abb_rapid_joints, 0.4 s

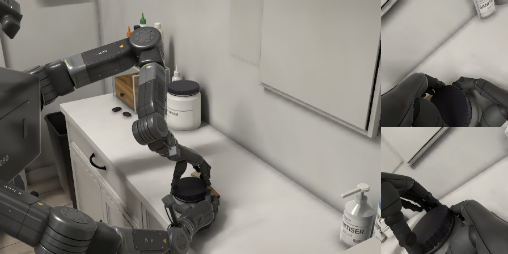R joints 79 5 -115 60 44 32 112, 502 199 48, -46 86 -20, 87 49 9, 96, tips 13 -13 122, 23 101 126, 4 99 126, -13 97 122, -28 104 102. L joints 117 35 -123 116 -118 84 -53, 498 199 90, 0 0 -100, -74 -67 0, 90, tips 13 4 125, 22 -102 125, 4 -100 126, -13 -101 122, -27 -97 106. Torso joints 193. Camera 780 -892 811, -22 87 -43, 97 24 -1
T_ROB_R: MoveAbsJ [79.5,5.4,-114.8,60.4,44.4,32.3,112.3], vmax, fine, tool0;
T_ROB_R: g_MoveTo 96.0;
T_ROB_R: Set_thumb [12.6,-12.6,122.4];
T_ROB_R: Set_index [22.5,100.7,125.9];
T_ROB_R: Set_middle [4.2,98.9,125.6];
T_ROB_R: Set_ring [-12.9,97.2,121.7];
T_ROB_R: Set_little [-28.4,104.4,101.6];
T_ROB_L: MoveAbsJ [117.3,34.8,-123.4,115.7,-117.7,83.9,-52.9], vmax, fine, tool0;
T_ROB_L: g_MoveTo 90.0;
T_ROB_L: Set_thumb [13.3,3.9,125.1];
T_ROB_L: Set_index [22.2,-101.8,125.4];
T_ROB_L: Set_middle [3.5,-100.4,126.0];
T_ROB_L: Set_ring [-12.8,-101.4,121.7];
T_ROB_L: Set_little [-27.1,-97.4,105.8];
Set_torso [192.9];

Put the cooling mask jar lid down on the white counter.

T_ROB_R: MoveAbsJ [78.9,5.4,-114.5,60.0,44.3,32.9,111.6], vmax, fine, tool0;
T_ROB_R: g_MoveTo 82.4;
T_ROB_R: Set_thumb [12.0,45.3,121.3];
T_ROB_R: Set_index [20.2,73.8,128.8];
T_ROB_R: Set_middle [6.9,84.4,125.7];
T_ROB_R: Set_ring [-12.7,95.8,121.9];
T_ROB_L: MoveAbsJ [112.7,25.5,-119.2,99.6,-97.3,98.9,-26.3], vmax, fine, tool0;
T_ROB_L: g_MoveTo 75.0;
T_ROB_L: Set_thumb [18.2,-52.1,120.1];
T_ROB_L: Set_index [20.2,-70.8,128.5];
T_ROB_L: Set_middle [4.5,-84.4,125.0];
T_ROB_L: Set_ring [-12.8,-97.4,121.7];
T_ROB_L: Set_little [-28.1,-97.4,105.8];
